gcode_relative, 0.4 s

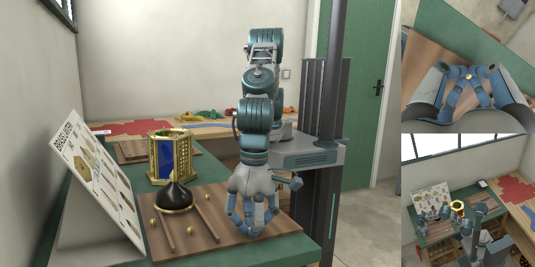R 412 487 28, 0 0 -100, 98 -21 0, 9, tips 0 -13 156, 15 0 157, 0 15 156, -14 0 156. Base. Camera 693 1013 394, -28 -93 -24, -96 30 -1

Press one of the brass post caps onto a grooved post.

G91 G1 X0.0 Y-0.8 Z3.0 A0.0 B0.0 C0.0 S0.0
M100 (index) -1.1 0.0 0.0
M100 (middle) 0.0 -1.1 -0.1
M100 (ring) 1.2 0.0 -0.1
